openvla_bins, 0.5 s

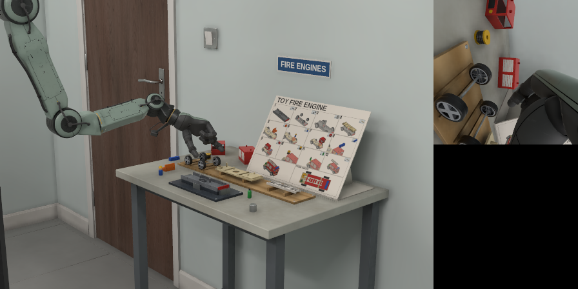R -31 23 2315, 50 76 -41, 76 -16 63, 70, tips 20 -5 149, 19 116 150, 8 53 89, -13 48 80. Base. Camera 648, 0 -97 -24

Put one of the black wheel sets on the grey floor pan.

128 142 132 128 128 126 157 128 128 128 128 128 128 128 128 128 128 128 128 128 128 128
